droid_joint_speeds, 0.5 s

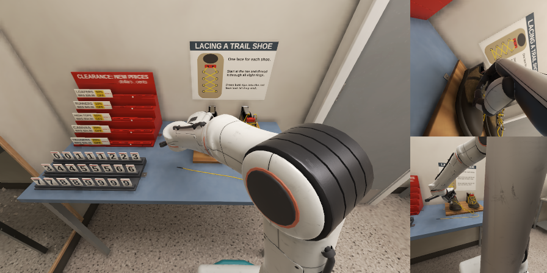R joints -33 10 113 -101 58 72, 670 160 82, 37 -45 -81, 91 1 41, 0, tips 25 57 155, 26 74 157, 9 62 100, -14 57 90, -30 56 81. Torso joints 309. Base. Camera 27 159 587, 78 1 -63, 2 -100 0

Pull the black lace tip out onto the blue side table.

[0.06, -0.08, 0.07, 0.05, -0.34, 0.58, 1.00, 0.000, 0.000, 0.000, 0.000, 0.000, 0.000, 0.000, 0.001, -0.011, 0.001, 0.002, -0.011, -0.001, 0.003, -0.009, 0.000, 0.000, 0.000, 0.000]
